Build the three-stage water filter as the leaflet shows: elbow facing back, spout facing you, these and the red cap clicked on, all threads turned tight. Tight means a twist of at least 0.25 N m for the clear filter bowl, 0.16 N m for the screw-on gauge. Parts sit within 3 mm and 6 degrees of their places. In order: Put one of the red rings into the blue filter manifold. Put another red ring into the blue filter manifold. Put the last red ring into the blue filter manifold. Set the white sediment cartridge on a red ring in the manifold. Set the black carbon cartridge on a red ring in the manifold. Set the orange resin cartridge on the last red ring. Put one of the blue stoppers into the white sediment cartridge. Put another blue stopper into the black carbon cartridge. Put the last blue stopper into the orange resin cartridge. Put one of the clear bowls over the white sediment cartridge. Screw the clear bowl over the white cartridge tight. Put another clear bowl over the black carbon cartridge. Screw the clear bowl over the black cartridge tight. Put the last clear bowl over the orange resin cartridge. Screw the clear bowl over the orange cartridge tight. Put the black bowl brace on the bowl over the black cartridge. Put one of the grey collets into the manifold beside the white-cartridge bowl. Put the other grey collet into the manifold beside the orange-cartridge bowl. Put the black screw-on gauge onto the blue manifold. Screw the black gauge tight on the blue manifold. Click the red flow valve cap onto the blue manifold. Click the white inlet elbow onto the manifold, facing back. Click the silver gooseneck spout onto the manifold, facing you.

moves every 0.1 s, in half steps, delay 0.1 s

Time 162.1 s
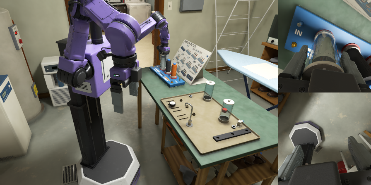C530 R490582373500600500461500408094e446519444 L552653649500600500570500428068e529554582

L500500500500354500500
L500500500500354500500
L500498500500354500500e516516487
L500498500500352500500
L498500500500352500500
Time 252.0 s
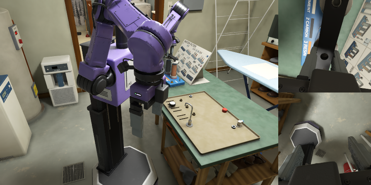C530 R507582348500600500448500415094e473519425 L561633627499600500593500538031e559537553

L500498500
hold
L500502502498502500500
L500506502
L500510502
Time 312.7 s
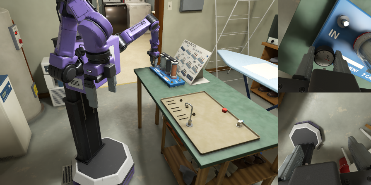C530 R471582380500600500456500410094e429519453 L532668662500600500558500418041e516559597

L496500499502642502500
L496500499502642500500
L496500499500642500500
L494500501500640500500
L494500501500640500500
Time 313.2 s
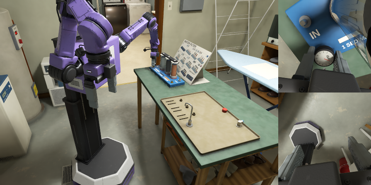C530 R471582379500600500456500410094e429519453 L532668662500600500460500408041e511557601

L496500501500642500500e480498521
L496500501500642500500
L496500503500642500500
L496500503500634500500
L496500503500596500500
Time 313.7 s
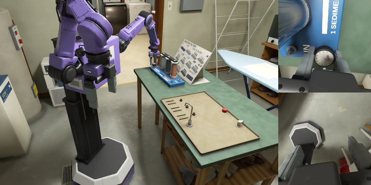C530 R471582379500600500456500410094e428518454 L531668661500600500401500486041e505555606

L496500503500552500500
hold
hold
hold
hold
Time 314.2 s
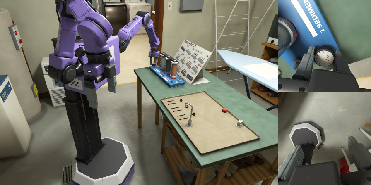C530 R471582379500600500456500410094e428518454 L531668661500600500404500528041e501554609

L498500502502496500510
L498500502502488500500
L498500502502450500500
L498500500500408500500
L496498499500378500500
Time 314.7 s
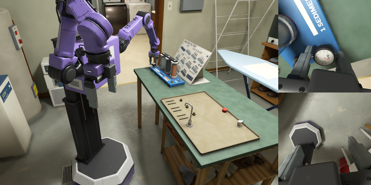C530 R471582380500600500456500410094e428518455 L531668662500600500402500520051e502555609

L497498496500364500500e542512467
L496496493502362500500
L498496492502360500500
L498494490502360500500
L498494490502360498500
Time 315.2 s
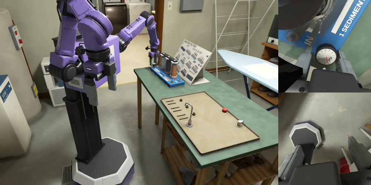C530 R471581381500600499456500410094e429519451 L531669663500600500433500426051e510555601

L499494488502362498500e530538490
L502494489502362498500
L500496492500362500500
L497500496498360498500
L496502499498360498500
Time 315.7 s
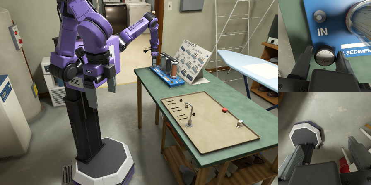C530 R471582379500600500456500410094e430519449 L532668662500600501527501404051e516557595

L494504501500360498500
L495504503500360498500e521542502
L496504503500360498500
L496504503498360498500
L496504503498368498500
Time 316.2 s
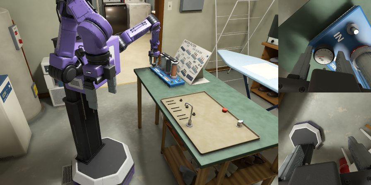C530 R471582379500600500456500410094e429519452 L532668661500600501596500472051e519562594

L496504503500406498500
L496504503500448500500
hold
L496502503
hold
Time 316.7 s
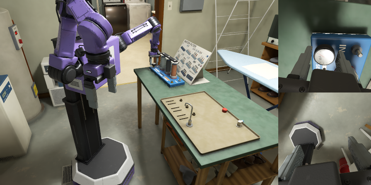C530 R471582379500600500456500410094e428519454 L532668661500600500597500523051e520564595

hold
L496500501500504500487
L498498498500512500500
L498498498500548500500e504500491
L498498498500590500500
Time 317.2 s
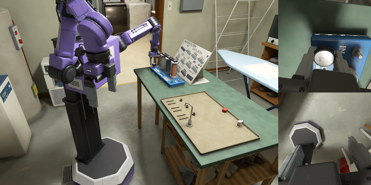C530 R471581380500600500456500410094e428519454 L531668662500600500598500522041e519564595

L497498496500622500496
L497498496500634500500
L497498496500638500500e490494512
L495498497500640500500
L495498497500640500500
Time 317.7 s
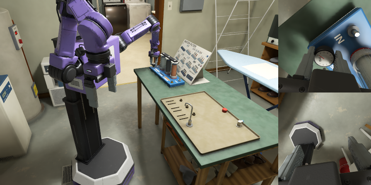C530 R471582380500600500456500410094e428519453 L532668662500600500584500446041e517561596

L495498497500640500500e487496515
L496498499500640500500
L494498499500640500500
L494498499500640500500
L494498499500640500500
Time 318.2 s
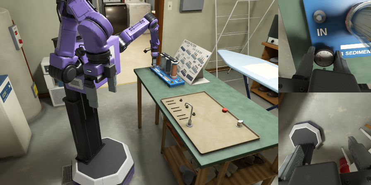C530 R471582380500600500456500410094e429519452 L532668662500600500489500401041e512557600

L494498501500640500500e482500522
L494498501500640500500
L494498501500640500500
L495498503500640500500
L495500503500640500500
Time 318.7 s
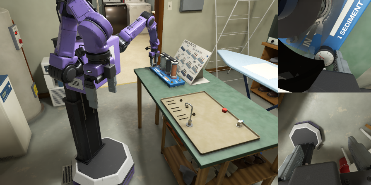C530 R471582379500600500456500410094e429519453 L532668661500600500415500448041e508555604

L496500503502632500500
L496500503502594500500
hold
L496498503500518500500
hold
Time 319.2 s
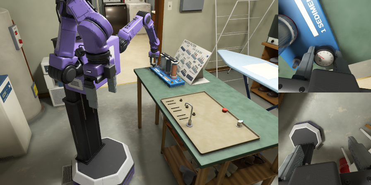C530 R471582379500600500456500410094e428519454 L531668661500600500403500524041e502554608

hold
hold
L496500499500500500500
hold
hold
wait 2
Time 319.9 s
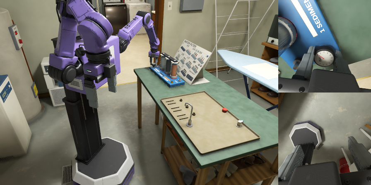C530 R471582380500600500456500410094e428519454 L531668661500600499404500527041e502554609

hold
hold
hold
L496500501502498500510
L496500503502488500500
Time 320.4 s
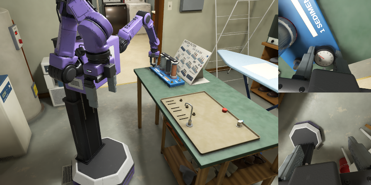C530 R471582380500600500456500410094e429519453 L531668661500600499404500527041e502554608

L498498500502450500500
L498498498500410500500
L497498496500380500500
L497498495500368500500
L499496494502366500500
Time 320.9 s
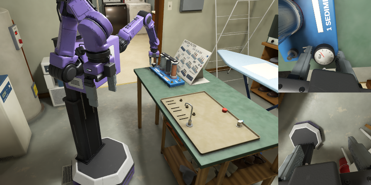C530 R471581381500600500456500410094e429519452 L531669663500600500401500486051e505554606

L498496492502364500500
L500494490502364500500e536536486
L498496488500364500500e533540491
L498496490500364498500e530544496
L497498495500364498500
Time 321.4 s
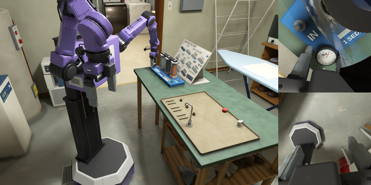C530 R471581380500600500456500410094e430519449 L531669662500600500457500410051e511554599

L498500498500364498500
L498502500500364498500
L496504501500364498500
L496504501498364498500
L496504501498362498500e520540500
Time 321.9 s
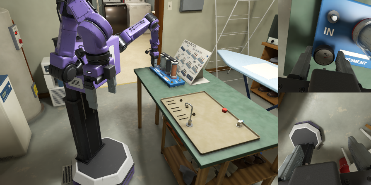C530 R471582379500600500456500410094e429519450 L532668662500600501551501414051e516558596

L496504503498362500500
L496504503500364500500
L496502501500372500500
L496502501500408498500
L496500501500448498500
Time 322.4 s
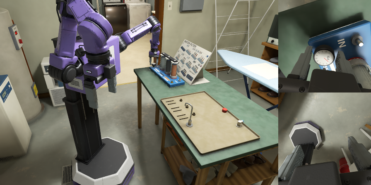C530 R471582379500600500456500410094e429519453 L531668662500600500600500503051e519563594

hold
hold
hold
hold
L498500498500504500487
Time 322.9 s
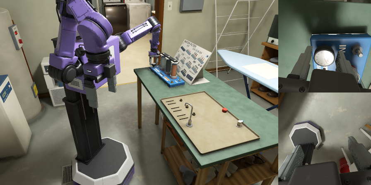C530 R471582380500600500456500410094e428519453 L531668662500600500598500518051e519563595

L497500496500512500500
L497500496500548500500
L497500496500590500500e499504504
L497500496500620500500
L497500496500634500496
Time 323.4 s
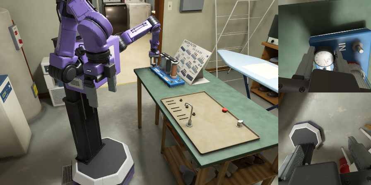C530 R471581380500600500456500410094e429519453 L531668662500600500600500495041e519562595

L495500497500636500500
L495500497500638500500
L495500497500638500500e487500517
L495500497500638500500
L493500497500638502500
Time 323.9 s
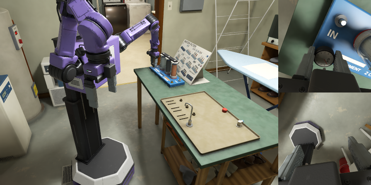C530 R471582380500600500456500410094e429519452 L532668662500600500543500410040e515559598

L493500497500638502500
L494500499500638500500
L494500499500638500500
L494500501500636500500e480500523
L494500501500636500500
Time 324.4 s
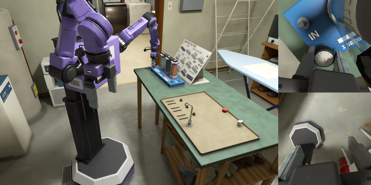C530 R471582379500600500456500410094e429519452 L532669661500600500448500415040e510556602

L494500501500638500500
L495500503500638500500
L495500503500638500500
L495500503500630500500e480502521
L497500505500594500500
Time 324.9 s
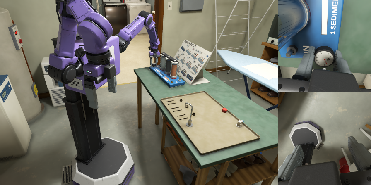C530 R471582379500600500456500410094e428519453 L531669661500600500401500487040e505555607

hold
hold
hold
hold
L499500504502500500500
